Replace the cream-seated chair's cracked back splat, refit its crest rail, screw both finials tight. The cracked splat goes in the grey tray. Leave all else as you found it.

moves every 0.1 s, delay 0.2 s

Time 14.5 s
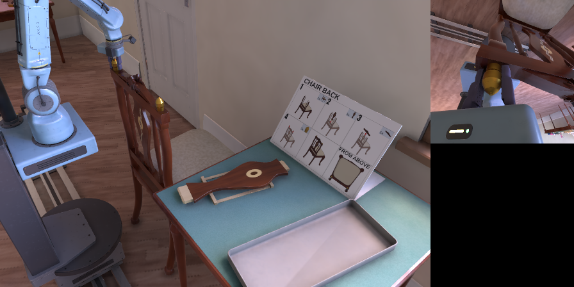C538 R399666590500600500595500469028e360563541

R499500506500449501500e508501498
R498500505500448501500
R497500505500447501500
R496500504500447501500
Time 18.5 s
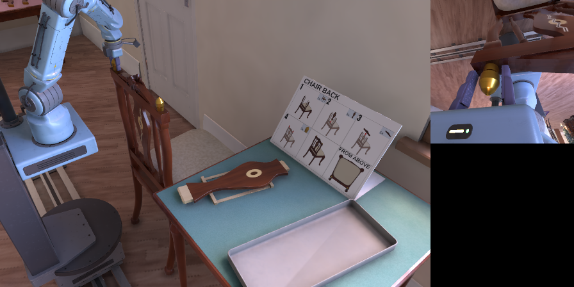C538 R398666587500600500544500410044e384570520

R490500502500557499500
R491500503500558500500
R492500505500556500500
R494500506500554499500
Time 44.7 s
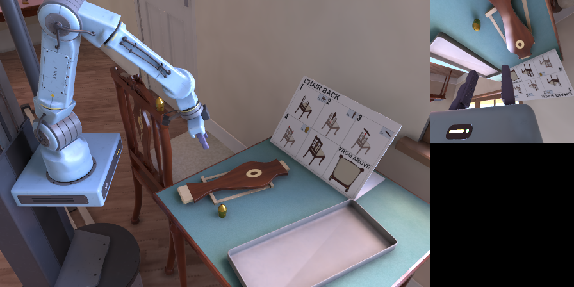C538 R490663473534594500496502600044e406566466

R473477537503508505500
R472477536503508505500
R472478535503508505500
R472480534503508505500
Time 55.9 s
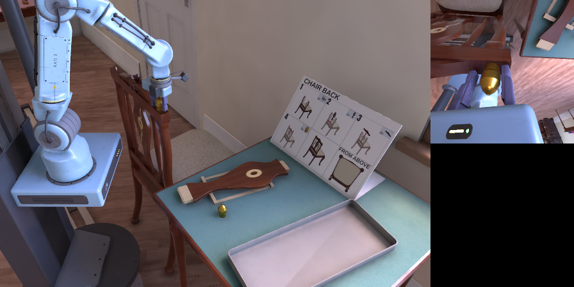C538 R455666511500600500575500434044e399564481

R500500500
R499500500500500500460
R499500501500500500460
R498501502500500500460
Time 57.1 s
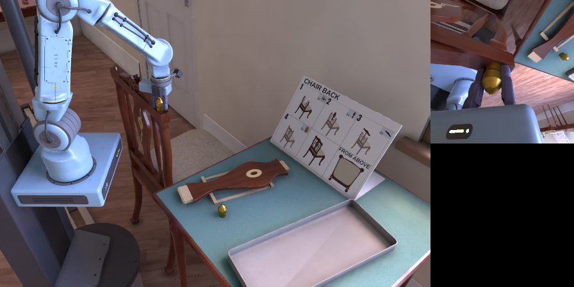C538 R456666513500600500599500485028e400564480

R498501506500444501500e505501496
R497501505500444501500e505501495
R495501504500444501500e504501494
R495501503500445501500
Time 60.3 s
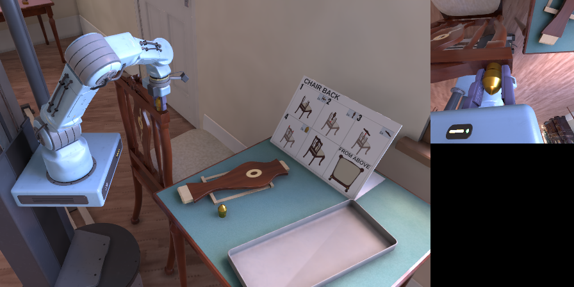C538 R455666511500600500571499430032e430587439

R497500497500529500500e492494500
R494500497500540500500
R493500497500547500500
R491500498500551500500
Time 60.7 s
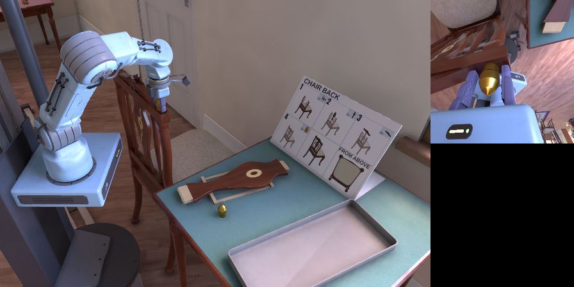C538 R454666509500600500539500408044e426584439

R491500500500552500500
R491499502500553500500
R491500504500553500500
R492500506499555500500
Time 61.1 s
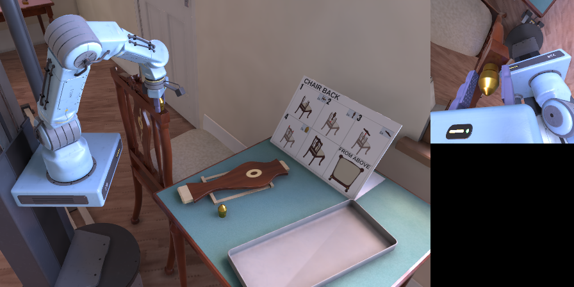C538 R450666509500600500462500407044e417576446

R494500507499557500500
R496500508499558499500
R497500509499558499500e482487531
R499499510500557499500e486490528
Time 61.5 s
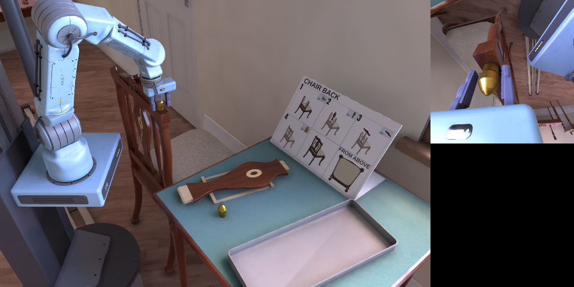C538 R447666512500600500406500467044e407568459

R502499509500556499500e490493525
R503500508500555500500e494496521
R505500508500553500500e498499516
R506500507499552500500
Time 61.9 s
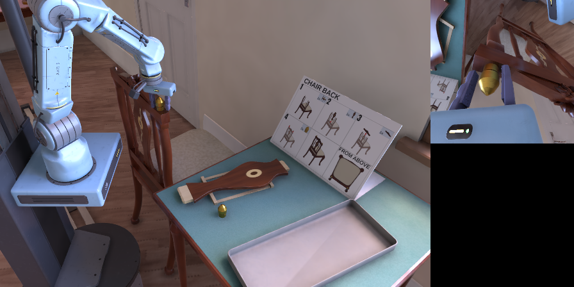C538 R448666516500600500414500550044e403565470

R507500505499552500500
R508500503499552500500
R509500502500553499500
R509500501500552499500
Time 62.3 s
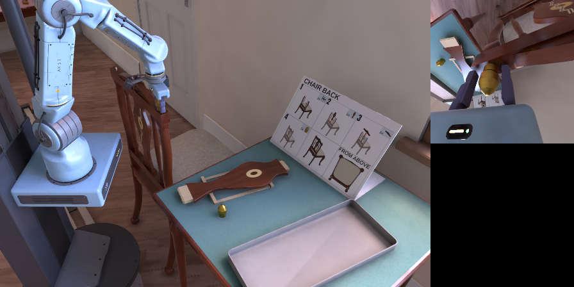C538 R451666518500600500476500597044e403565475

R509500498499553500500
R509500496500555500500
R508500495500555500500e501500502
R506500493499555500500e500500501
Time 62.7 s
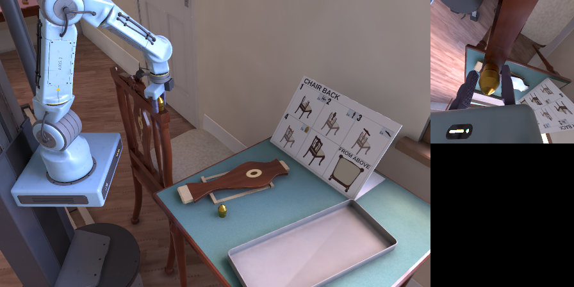C538 R455666518500600500554500584044e403565478

R505500492499555500500e498499503
R503500491500555500500e496498504
R501500491500555499500e495498503
R499500491500555500500
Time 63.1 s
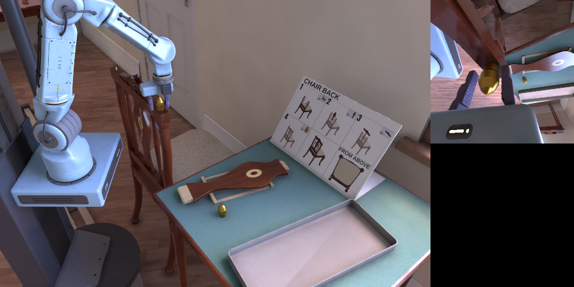C538 R457666515500600500598500517044e403565480

R497500492500551500500
R496500495499544500500
R496500497499532500500
R497500498500516500500
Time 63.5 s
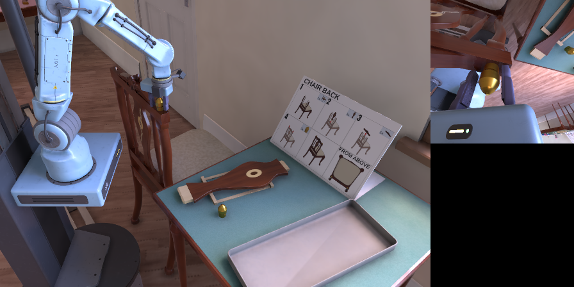C538 R456666511500600500583500444044e400564481

hold
hold
R499500501500499500460
R499500502500500499460
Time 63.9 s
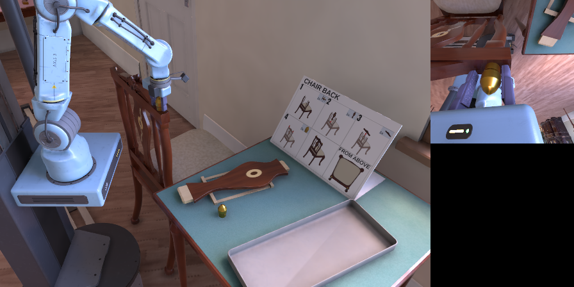C538 R455666511500600500574500433044e399564481

R499501502500500499460
R500500501500497500464
R501500502500485501500
R502500503500471500500
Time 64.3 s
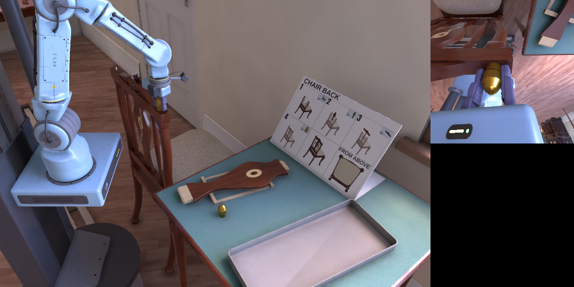C538 R455666511500600500575500434028e399564481

R502500505500459500500
R502500506500451501500
R500500506500447501500
R499500507501445501500
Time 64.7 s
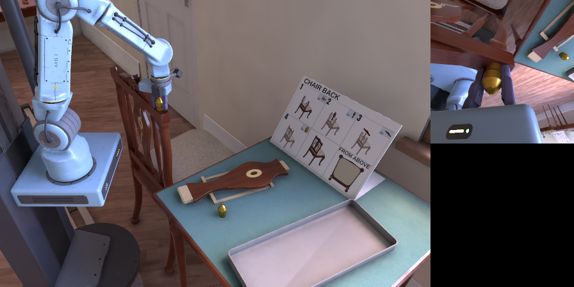C538 R456666513501600500597499476028e400564481

R498500506501445501500e506502493
R497500506500445501500
R495500505500445501500
R495500504500446501500
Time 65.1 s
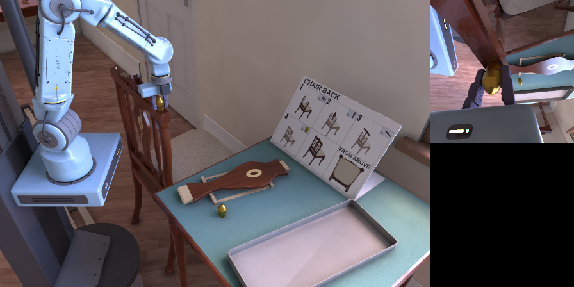C538 R455666516501600500577499564028e402565479

R494500503500447501500
R494500501500448501500
R494500500500448501500e501501491
R494500499500447500500e501501490
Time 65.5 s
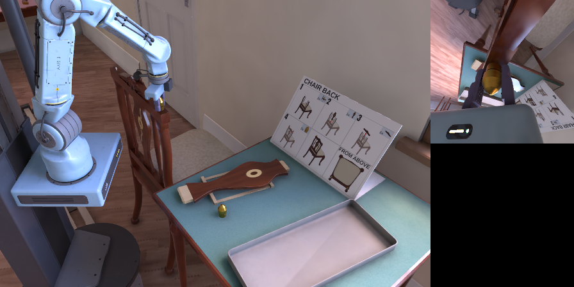C538 R452666517500600500507500600028e402565477

R494500498500448500500
R495500496500448500500
R495500496500447500500
R496500495500447501500e504502485
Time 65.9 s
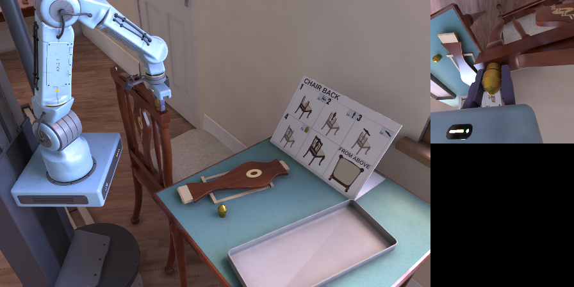C538 R450666517500600500441500581028e402565474

R497500494500445501500e507504481
R499500493501444501500e510505478
R500501493501443501500e514507474
R501501493500442501500e518511470
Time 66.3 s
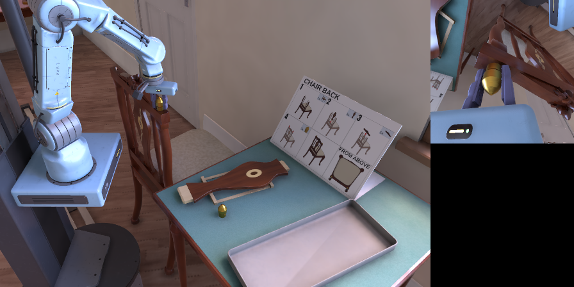C538 R449666514501600500400501502028e404566466

R502501494500442501500
R504501495500443501500
R505501496500444502500
R505501497500445502500
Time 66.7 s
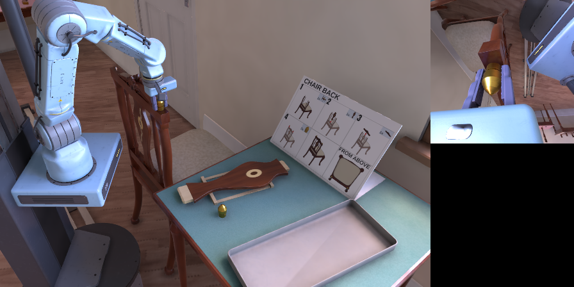C538 R450666511501600500434501425028e412571453

R506501499500446501500
R506501500500447501500
R506500501500447501500
R505500502500450501500
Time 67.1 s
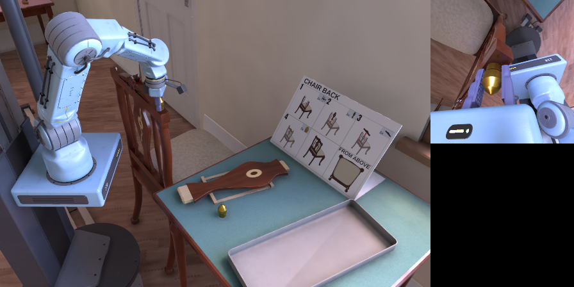C538 R453666510501600500510500401028e421579443

R504500503500457501500
R503500503500467501500
R501500502500483501500
hold
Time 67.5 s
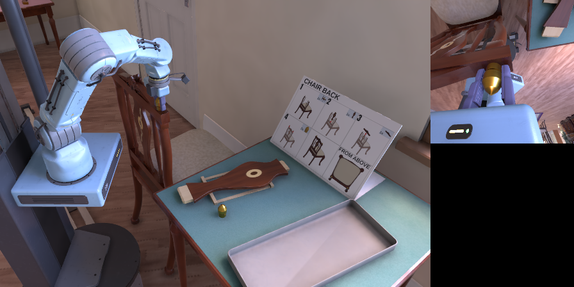C538 R455666511501600500568500427028e428585440

R500500500500499500500
hold
hold
R502500498500500500516
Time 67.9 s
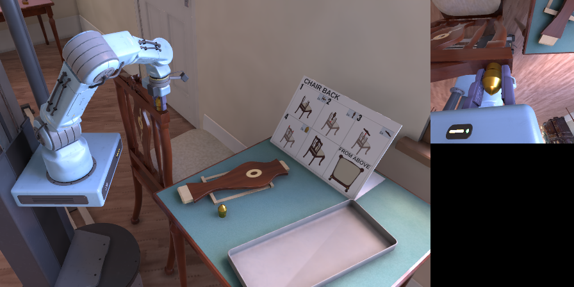C538 R455666511501600500572500430028e429586439

R503500496500503500500
R501500495500515500500
R497500496500529500500e492493502
R493500497500541500500
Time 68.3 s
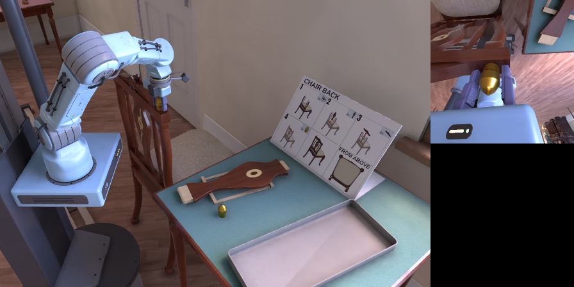C538 R455666510500600500565500424044e428585439

R492500497500549500500
R491500499500552500500
R491500500500553500500
R491500501500553500500
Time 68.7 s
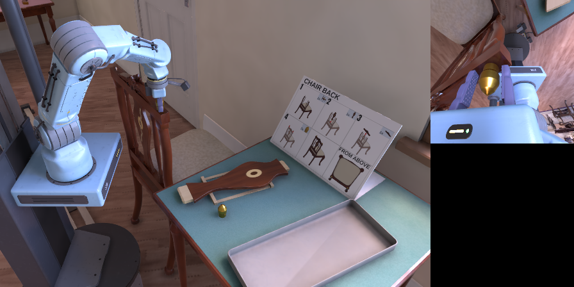C538 R453666509500600500511500401044e423581441

R492500504499554499500
R493500506499555499500
R493500507500556500500
R495500507500557500500
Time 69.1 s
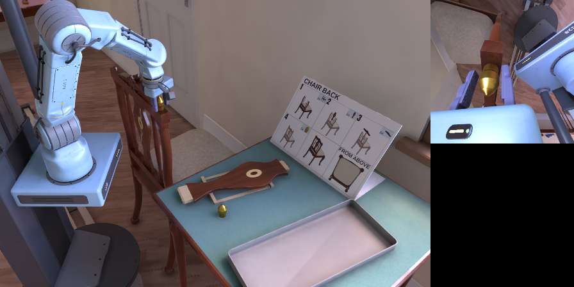C538 R449666510500600500435500424044e413572450

R498500509500557499500
R500499510500556499500
R501499509500554500500
R503500509499553500500e498499516
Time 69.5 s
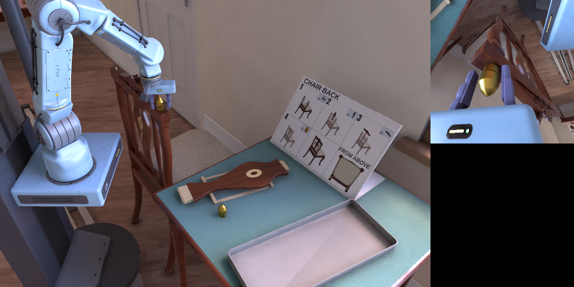C538 R447666514500600500401500510044e402565467

R505500508499552500500e502500512
R506500506500551500500e502500510
R507500505500552499500e502500509
R508500504499553499500
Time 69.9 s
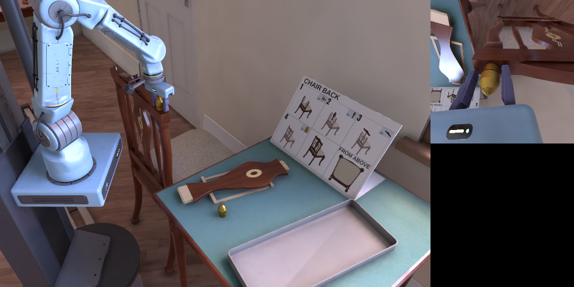C538 R449666518500600500438500578044e402565473

R509500502499552500500
R509500501500551500500
R508500498500553500500
R508500497500554500500
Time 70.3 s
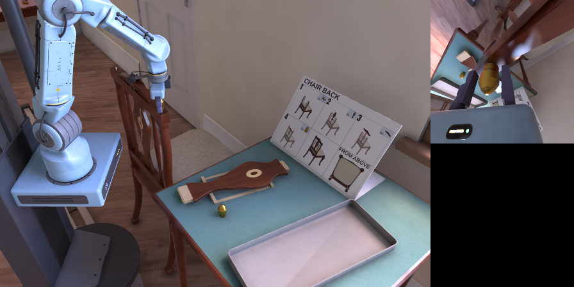C538 R453666519500600500513500599044e403565477

R508500495500555500500
R507500494500554500500
R505500492499555499500
R503500491499555500500
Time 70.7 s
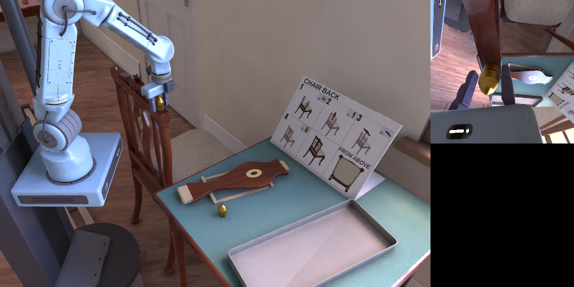C538 R456666517500600500575500566044e403565479

R501500491500554500500
R500500491500555499500
R497500492500552499500e494498499
R495500494500544500500e495499499
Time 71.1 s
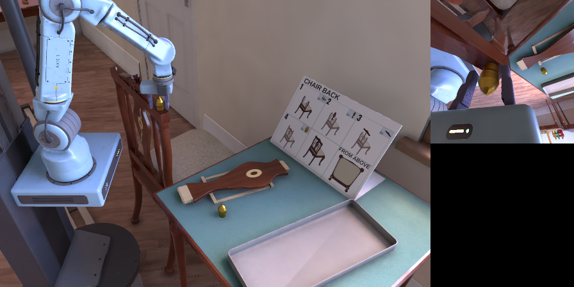C538 R457666513500600500598500479044e401564481

R496500496500531500500
R497500499500515500500
R499500500
hold
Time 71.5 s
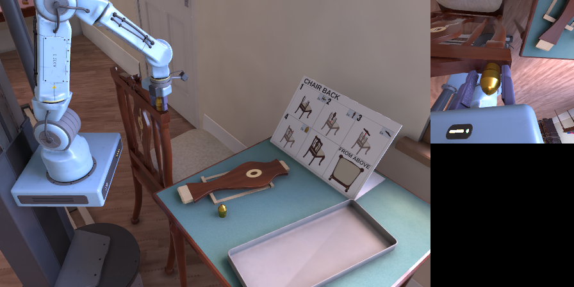C538 R455666511500600500577500436044e399564481

R500500500500500500500
R500500500500500500460
R499500501500500500460
R499500502500500500460
R499500501
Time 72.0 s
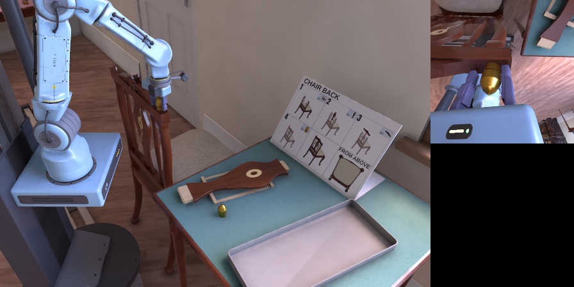C538 R455666511500600500577500436041e399564481

R500500501500495500500
R501500502500481500500
R502500504500467500500
R502500505500455500500
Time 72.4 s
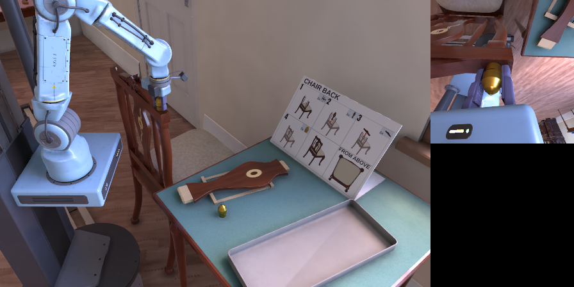C538 R455666512500600500581500441028e399564481

R501500506500449500500
R500500507500446501500
R499500507500446501500
R497500506500445501500
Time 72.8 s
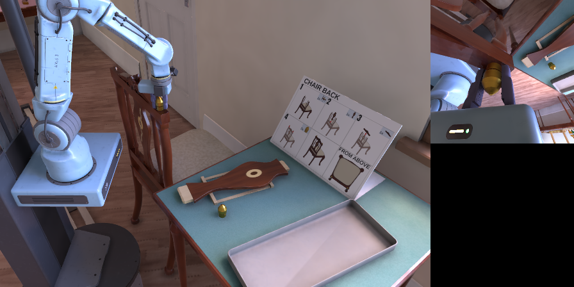C538 R456666514500600500600500506028e401564480

R496500506500446501500e504501493
R495500504500446501500
R494500503500446501500
R494500502500447501500
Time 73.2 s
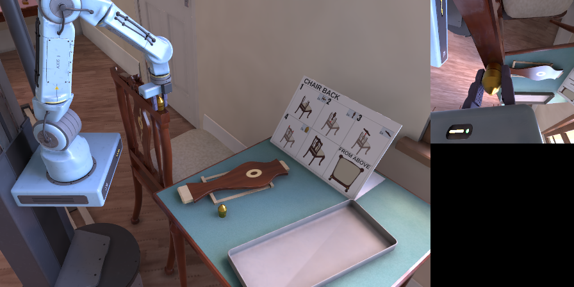C538 R454666517501600500563500578028e402565478

R494500501500448501500
R494500499500448501500
R494500498500448501500e500500491
R494500497500449501500e501500489
